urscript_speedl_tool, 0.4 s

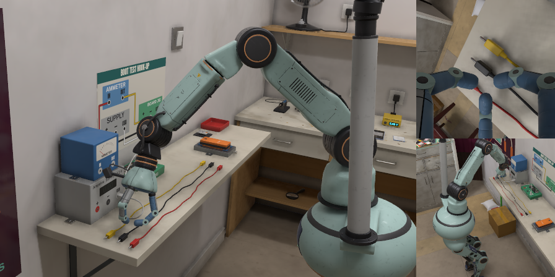R -162 608 1039, -19 87 -46, 34 50 80, 23, tips 0 -19 132, 17 10 133, -17 10 133. Base. Camera 644, 2 33 95, 100 -7 0

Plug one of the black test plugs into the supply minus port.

speedl(in_tool([0.003, 0.008, 0.063, 0.01, -0.01, 0.03]), a=5)
rq_move(214)
set_thumb([0.000, 0.000, 0.000])
set_index([0.000, 0.000, 0.000])
set_middle([0.000, 0.000, 0.000])
set_base([0.000, 0.000, 0.000])
